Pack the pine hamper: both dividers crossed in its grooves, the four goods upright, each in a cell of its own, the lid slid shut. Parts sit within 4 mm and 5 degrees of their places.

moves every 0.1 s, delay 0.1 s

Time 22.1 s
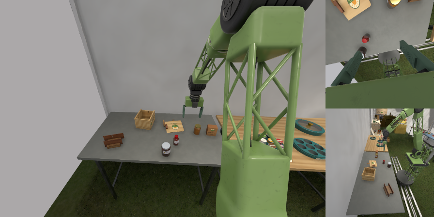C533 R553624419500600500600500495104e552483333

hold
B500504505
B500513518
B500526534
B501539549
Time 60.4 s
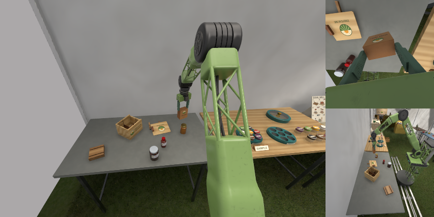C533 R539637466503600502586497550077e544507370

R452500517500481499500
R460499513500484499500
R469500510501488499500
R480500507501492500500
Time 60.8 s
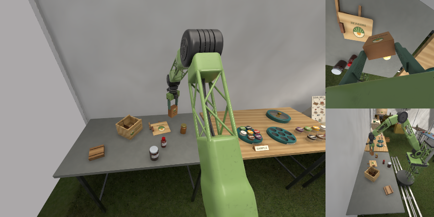C533 R522637471504600503573495568077e536511373

R488500505500496500500
R495500502500498500500
hold
R500499500
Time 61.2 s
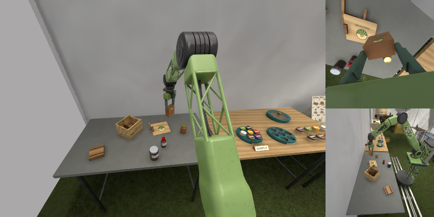C533 R518637473504600504568495573077e532512374

R500499500
B500501501
B499508511
B497520528
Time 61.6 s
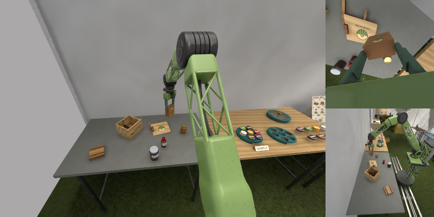C533 R518637473503600504569495573077e531512374

B495533545
B495542556
B496544558
B498538552
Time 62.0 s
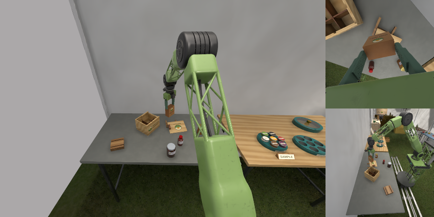C533 R518637473504600504568495573077e532512374

B501528538
B501513519
hold
hold
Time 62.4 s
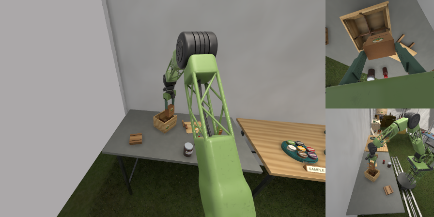C533 R518637473504600504568494573077e532512374

hold
hold
hold
hold
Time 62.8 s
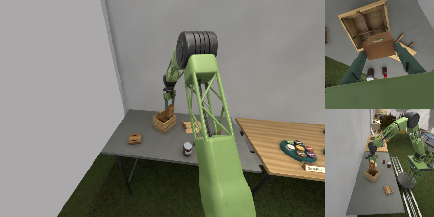C533 R518637473504600504568495573077e532512374

hold
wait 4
R501499500
hold
hold
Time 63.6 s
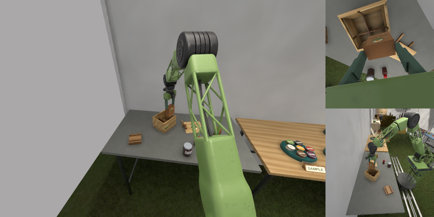C533 R518637473504600504568495573077e532512374

R500500500
hold
R500501500
R500507499
R500516499
R500531499
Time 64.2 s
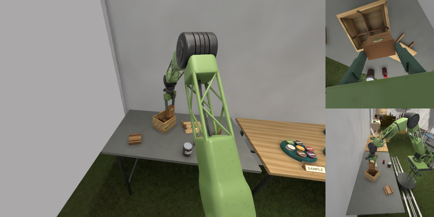C533 R518639473504600504568495573077e532513374

R500542500
R500545501
R500541500
R500532500
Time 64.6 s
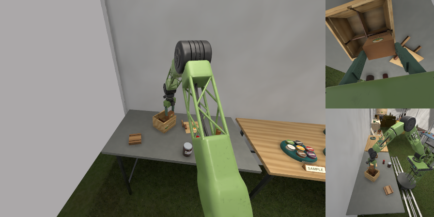C533 R518657473504600504568495573077e531519381

R500522500
R501514500
R501509500
R500505500
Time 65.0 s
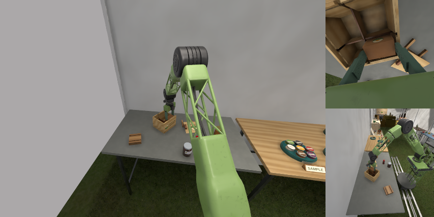C533 R518666473504600504568495573077e530525386

hold
hold
hold
R500500500500500501505
hold
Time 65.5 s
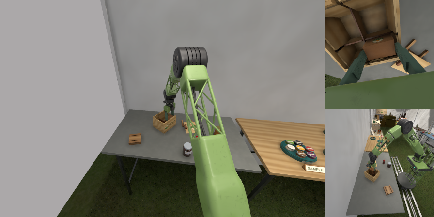C533 R518667473504600504568495573077e530525386

hold
hold
hold
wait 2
R500492500
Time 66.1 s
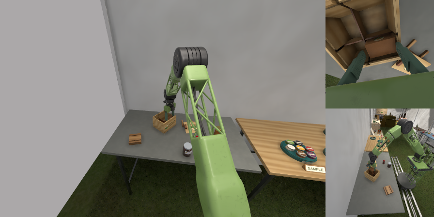C533 R518667473503600504569495573082e530525386

R501484499
R504479495
R510480489
R521486476
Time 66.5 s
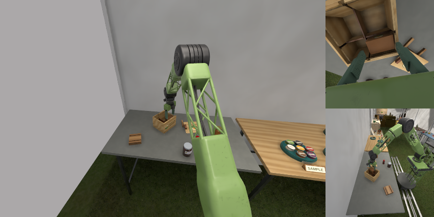C533 R520660471503600504569495573082e532520382

R531492465499500500463
R538498458
R540503456499500501500
R540505455
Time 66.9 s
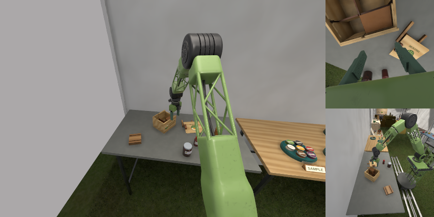C533 R533658456503600503568496573065e541510373

R539507456499500501500
R538508456
R539508456498501500500
R539507456498500500500
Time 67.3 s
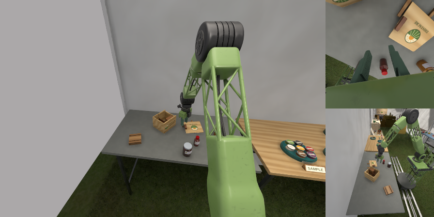C533 R548660439501600503569497573045e549505367

R537508458498500501500
R532507463
R526506471
R518504480
